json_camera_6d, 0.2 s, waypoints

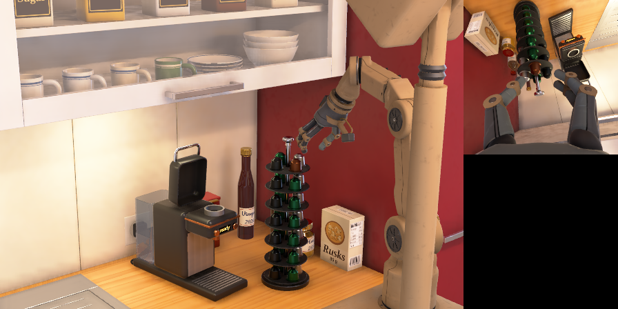R 187 -21 1783, -38 69 61, -84 1 -54, 42, tips 0 -30 122, 10 26 123, -10 26 123. Camera 1767, 0 -96 -28
{"arm": {"position": [0.187, -0.021, 1.783], "rotation": [0.380, 0.720, -0.581, -0.843, 0.010, -0.538], "gripper": 0.042, "thumb": [0.000, -0.030, 0.122], "index": [0.010, 0.026, 0.123], "middle": [-0.010, 0.026, 0.123]}}

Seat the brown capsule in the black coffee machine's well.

{"arm": {"position": [0.175, -0.015, 1.832], "rotation": [0.324, 0.783, -0.531, -0.845, -0.012, -0.534], "gripper": 0.033, "thumb": [0.000, -0.027, 0.123], "index": [0.010, 0.026, 0.123], "middle": [-0.010, 0.026, 0.123]}}
